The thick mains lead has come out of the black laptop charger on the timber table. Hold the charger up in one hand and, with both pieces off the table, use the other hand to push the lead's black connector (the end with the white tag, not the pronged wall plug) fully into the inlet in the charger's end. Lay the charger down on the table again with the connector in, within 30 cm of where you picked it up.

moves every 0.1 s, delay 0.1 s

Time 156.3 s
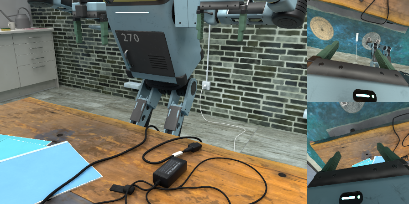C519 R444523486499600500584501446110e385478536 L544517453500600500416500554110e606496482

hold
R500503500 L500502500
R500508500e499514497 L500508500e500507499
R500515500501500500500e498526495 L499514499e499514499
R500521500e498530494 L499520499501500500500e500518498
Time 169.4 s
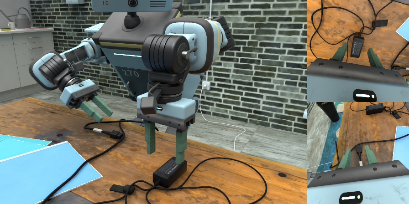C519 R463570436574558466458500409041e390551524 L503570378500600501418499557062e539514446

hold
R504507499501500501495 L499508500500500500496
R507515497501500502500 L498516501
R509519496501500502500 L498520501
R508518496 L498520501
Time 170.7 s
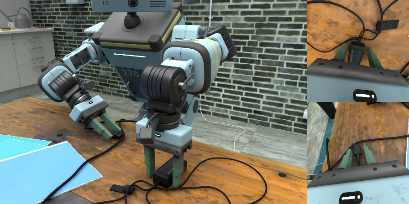C519 R469583433572561467459500409036e397555522 L502585379500600501418500557058e540520445

L500500500500500500460
L500500500500500500460
L500500500500500500490
L500500500500500500490
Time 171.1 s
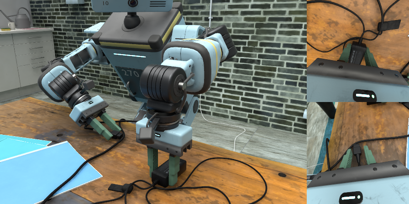C519 R469583433572561467459500409036e397555522 L502585379500600500418500557040e540520445

L500500500500500500490
hold
hold
hold
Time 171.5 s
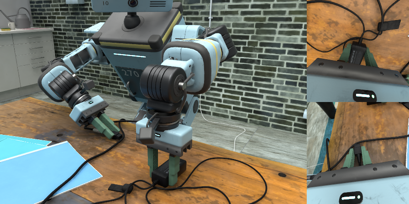C519 R469583433572561467459500409022e397555522 L502585379500600501418500557040e540520445

hold
R500494500 L500489500
R500486500500501500500 L499479501500498500500
R500478500500502500500 L496472504500494500500
R500476500500503500500 L493474508500489500500
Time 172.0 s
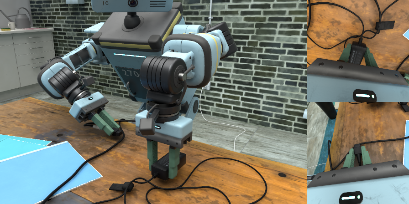C519 R469580433572561467458500409022e397554522 L502580379500600500417500556040e540518445

R499480499500507500500 L490483511500485500500
R499486498501510500500 L490494513500484500500
R500492497501512501500e491486503 L489498512500483500500
R500496497500512501500e492486502 L489498512501483500500
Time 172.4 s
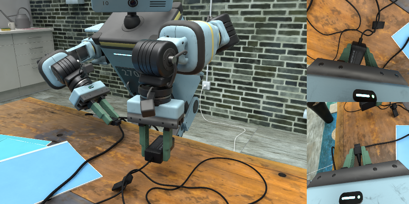C519 R468571433567562459447501415022e394549522 L497573384500600500406500535039e541513447

R499497498500512501500 L488498513501483500500
R499498498501512501500 L488498513500483500500
R500498498501512500500 L489498512500483500500
R499497498501512500500 L490499512500483500500
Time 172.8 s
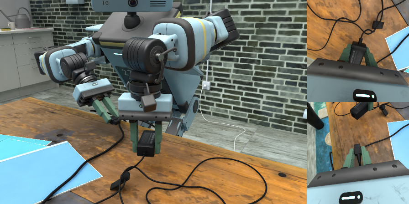C519 R468570431557563448432500426022e391543523 L492572389500600500400500509039e542510447

R498498498501512501500 L489498512500483500500
R499498497501512501500 L488498513501483501500
R501498496501512501500 L488498513501483501500
R502498494501511501500 L489498512500483500500e501497502
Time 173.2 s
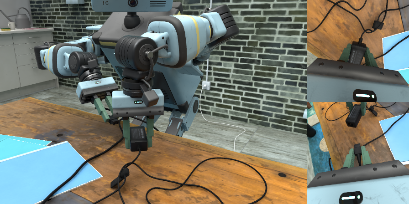C519 R468570430548564440421501438022e391538522 L488572394500600501401500486039e541507448

R505499489500508500500 L490498512500484500500e501500500
R507499484500504500500 L490499511501485500500e501504499
R507500485500502500500 L493499508501488500500
R505500489 L496499505500492500500
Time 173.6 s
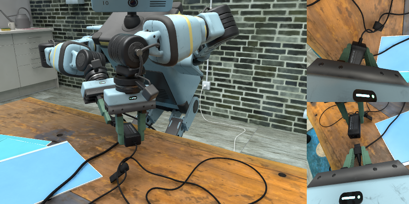C519 R470569425540565435414500448022e396536519 L483572400500600501409500459039e541507448

R503500495 L497499503
R501499499
hold
hold
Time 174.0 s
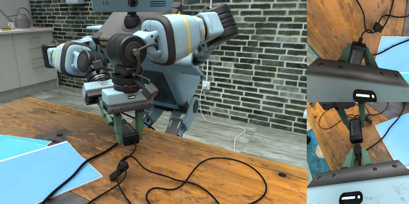C519 R471569423539564434414500449022e399536518 L482572401500600500411500455040e541507449

hold
hold
hold
R503500498500501500500
R505500496500501499500
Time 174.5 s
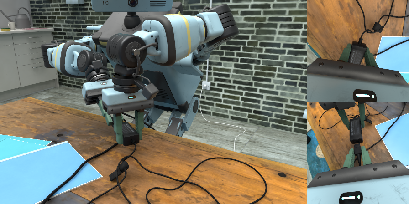C519 R471569423539564434414500449022e399536518 L482572401500600501411500455039e541507449

R504500496499501499500
R502500497
hold
R501499499
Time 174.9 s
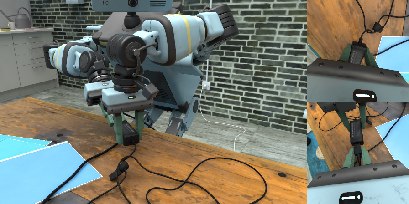C519 R473569421539564433413501450022e401536517 L482572401500600501411500455039e541507449

R500499498
R498498498
R497497498500500500500
R497498498
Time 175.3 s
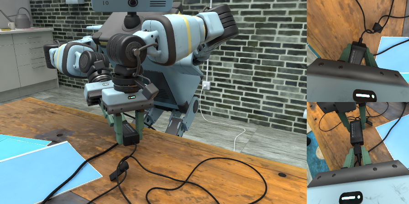C519 R473569421539564434413501450022e402536517 L482572400500600500411500455039e541507449

R499499498499502499500
R500500498497503499500
R500500498496504499500
R501501498496504498500
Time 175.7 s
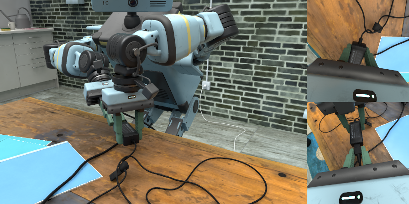C519 R473568420539562432413501451022e402536517 L482571400499600500411500455039e541507449

R502501498496503498500
R502501498496503499500 L500500502
R502501498497502499500
hold
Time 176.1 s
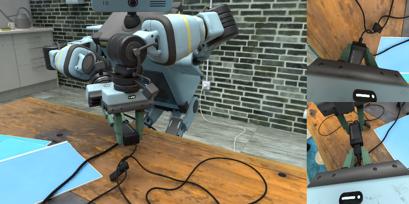C519 R473569420537558428411500455022e401538518 L482571400499600500411500455039e541507449

hold
hold
R501500498
R502501496 L498499504
R502501496499500500500
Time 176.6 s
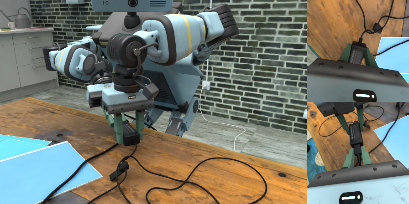C519 R473569420537557426410501456022e401538518 L482571400500600500411500455039e541507449

R502501496498500499500 L497499505
R503501495 L497499506
R503500494498501499500
R503500493 L496499507
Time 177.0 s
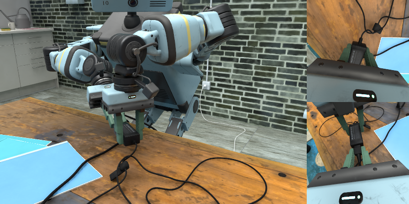C519 R474569419537556426410501456022e401539518 L482571400500600499411500454039e541506449

R503500493498500499500 L495500508
R503500493497500499500 L495500509
R504500493
L495500508
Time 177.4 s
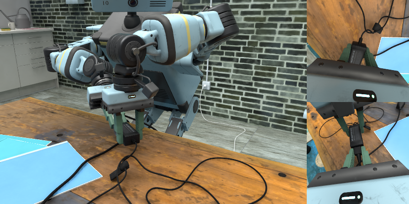C519 R474569418537555425410501456022e402540517 L482571400500600498411500454039e542506449

R503500494
hold
hold
R502500496499500500500 L496500508
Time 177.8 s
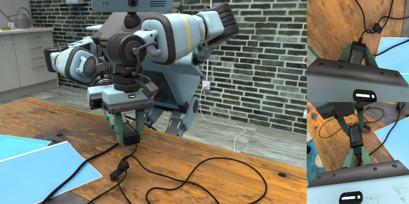C519 R474569418537555425410501456022e402540517 L482571400500600498411500455039e542506449

R501500498 L496500506
R500500499500500500500 L497500504
R500500501 L498500502
R500500502501501501500 L499499501
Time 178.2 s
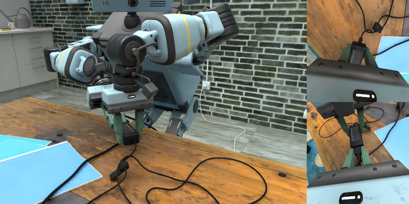C519 R474569419537555426410501456022e401539517 L482572401500600499411500455039e541506449

R499500504 L501499499
hold
hold
hold
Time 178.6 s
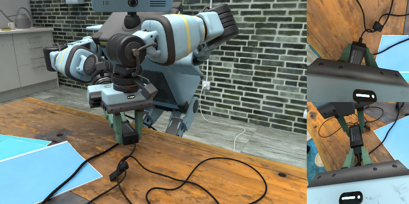C519 R474569419536556425410500457022e401539518 L481572401499600501410500456039e541506449

R500500500
R501500499501500501519
R501500499 L501499498
hold
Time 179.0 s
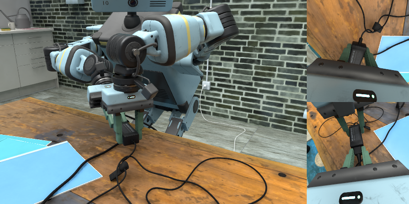C519 R474569419536557426410500456030e402539517 L482572401499600501411500455039e541507449

hold
R499499501
R498491505
R495482510e489487504 L501499500
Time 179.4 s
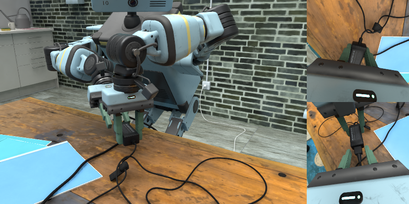C519 R474569419536557426410500456041e402538517 L482572401500600500411500455039e541507449

R492473517e482482507 L505501500500503500500
R489468523e477481510 L512504500500507500500
R487469527e475481513 L520507498500511500500
R487472529 L524509497500513500500
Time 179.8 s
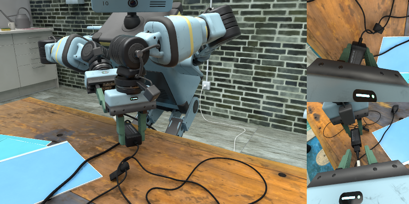C519 R471560425536557426410500457041e395532520 L483572401500600500409500458039e544507449

R490479523 L524514498500513500500
R493487515 L520518499500512500500
R497494507 L512518499
L504516500500502500500
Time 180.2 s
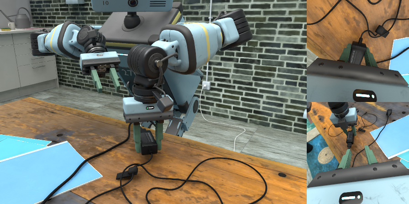C519 R466549436536557426410500457041e386526525 L494579400499600500402499478039e552510449

L500513500
L499510500
hold
L500502500
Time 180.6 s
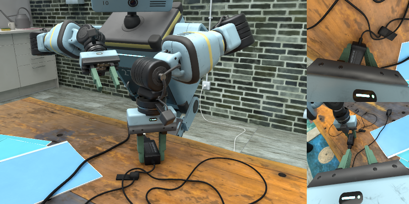C519 R466548436536557426410500457041e386526526 L495585400499600500402500480039e552513448

hold
hold
L500500500
hold
hold
hold
L500499500
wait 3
L500500500500500500522
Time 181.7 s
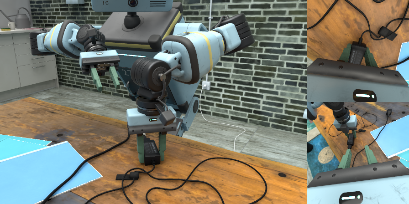C519 R466548436536557426410500457041e386526526 L495585400499600500402499480039e552512448

hold
hold
hold
L500498500
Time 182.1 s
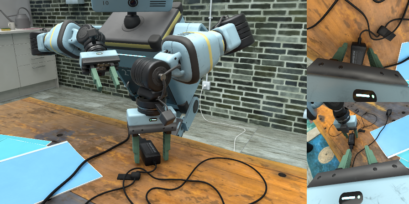C519 R466548436536557426410500457041e386526526 L495585400499600500402499480061e552512448

L500491500
L500480500
L500469500
L500461501
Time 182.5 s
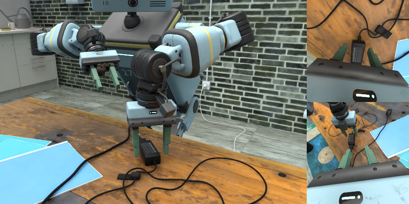C519 R466548436536557426410500457041e386526526 L495578400499600500402499480061e553511449

L500458500
L500461500
L500471500
L500481500
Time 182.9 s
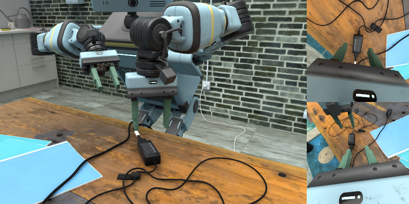C519 R466548436536557426410500457041e386526526 L495563400499600500402499480061e552504451

L501491500
hold
hold
hold
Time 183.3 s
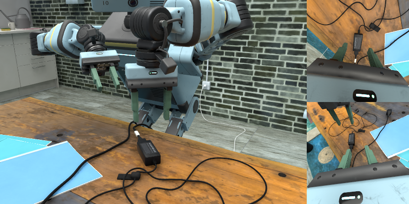C519 R466548436536557426410500457041e386526526 L495558400499600500402499480061e552502452

hold
hold
hold
hold
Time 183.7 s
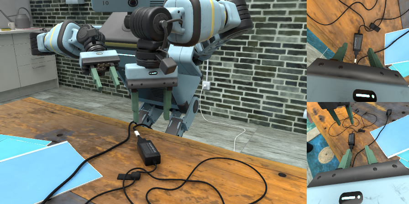C519 R466548436536557426410500457041e386526526 L495558400499600500402499480061e552502452

hold
hold
hold
hold
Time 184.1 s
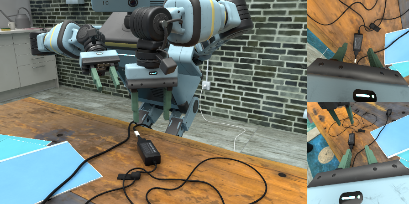C519 R466548436536557426410500457041e386526526 L495558400499600500402499480061e552502452

done
